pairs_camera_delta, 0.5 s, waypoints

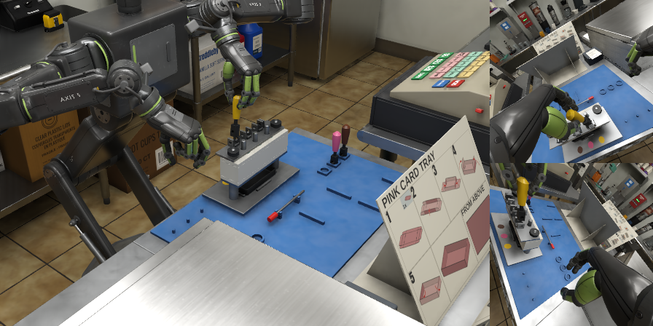R -129 -7 1269, 0 83 55, 100 3 -5, 37, tips 15 21 124, 24 73 125, 6 73 126, -10 40 66, -22 39 59. L -17 -147 1410, -10 92 39, -79 -31 53, 16, tips 15 -30 124, 24 -60 125, 6 -61 125, -10 -42 56, -22 -42 51. Base. Camera 908, 0 -84 -55

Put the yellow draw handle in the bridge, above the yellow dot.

R: position x=+0 y=+0 z=+0 grip=+1 thumb thumb_x=+0 thumb_y=-1 thumb_z=+0 index index_x=+0 index_y=+1 index_z=+0 middle middle_x=+0 middle_y=+1 middle_z=+0 ring ring_x=+0 ring_y=+0 ring_z=+0 little little_x=+0 little_y=+0 little_z=+0 | L: position x=+2 y=+3 z=+2 rotation rx=+0.2 ry=-0.9 rz=+1.3 grip=-14 thumb thumb_x=+2 thumb_y=-13 thumb_z=-4 index index_x=-2 index_y=+7 index_z=-3 middle middle_x=+0 middle_y=+6 middle_z=-2 ring ring_x=+0 ring_y=+1 ring_z=+1 little little_x=+1 little_y=+0 little_z=+1 | base forward=+0 left=+0 turn_left=+0.0
